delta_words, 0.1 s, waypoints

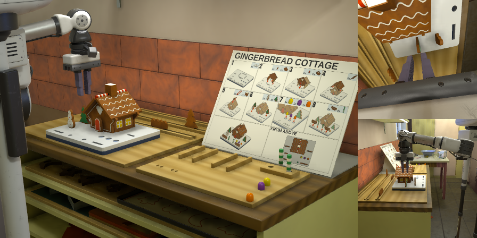R -309 371 1766, 1 100 0, -69 1 -73, 18. Base. Camera 1360, -1 26 97, 100 2 0

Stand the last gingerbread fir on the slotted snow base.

R right 83 up 64 near 9 tipaway 0 open 14 B500500500
